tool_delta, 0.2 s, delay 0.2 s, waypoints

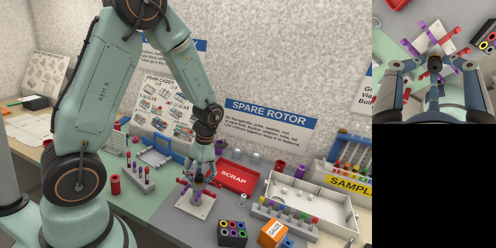R 86 492 581, 0 100 0, -8 0 -100, 38, tips 0 -27 147, 24 13 146, -23 13 146. Base. Camera 1474, 4 44 90, 100 -8 0

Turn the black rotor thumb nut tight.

R501500500500500404499t500500500i499499500m501500500 B499500500
